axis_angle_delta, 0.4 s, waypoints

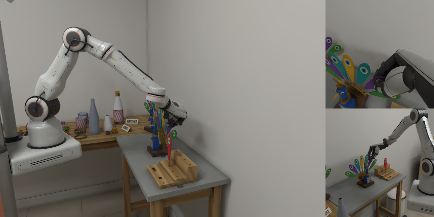R 625 -279 215, 22 46 -86, 95 -28 10, 0, tips 21 56 177, 34 77 178, 8 74 178, -14 61 80, -31 59 72. Base. Camera -216 -1137 578, 66 72 -23, 74 -67 0

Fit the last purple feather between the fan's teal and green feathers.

position: 0.2 0.7 -1.1; rotation: 0.74 0.57 0.35 0.1; thumb: 0.1 1.8 -0.6; index: -0.2 -0.8 -0.3; middle: -0.1 -1.1 -0.6; ring: -0.1 0.0 -0.1; little: 0.1 0.0 0.0
base: 0.0 0.0 0.0
